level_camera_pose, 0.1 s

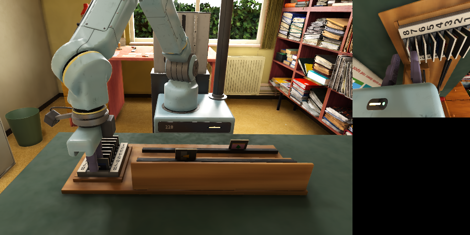R -166 291 416, 1 100 1, -1 -1 100, 25. Base. Camera 355, 1 42 91, 100 -2 0
R458573354501600501499499600025 B500500500

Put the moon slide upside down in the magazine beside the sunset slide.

R459573354
